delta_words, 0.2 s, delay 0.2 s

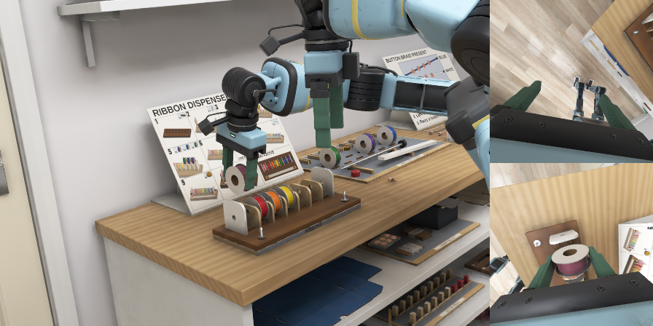R -46 379 1207, -14 98 16, -65 -21 73, 62. L 113 203 853, 0 100 0, 30 0 95, 110. Base. Camera 523, -2 28 96, 100 8 0

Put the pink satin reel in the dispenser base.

R down 50 tipaway 1 cw 1 tipright 1 close 12 L right 0
